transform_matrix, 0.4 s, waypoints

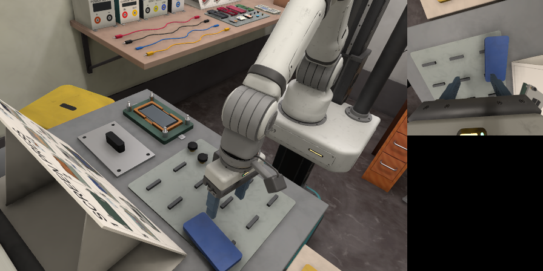R 594 59 67, 0 0 -100, 99 -17 0, 70. Camera 943 222 544, -63 -44 -63, -64 76 11
matrix: 0.171 0.985 -0.001 0.594 0.985 -0.171 -0.005 0.059 -0.005 0.000 -1.000 0.067; gripper: 0.070

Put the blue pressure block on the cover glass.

matrix: 0.199 0.980 0.001 0.663 0.980 -0.199 -0.004 0.102 -0.004 0.002 -1.000 0.056
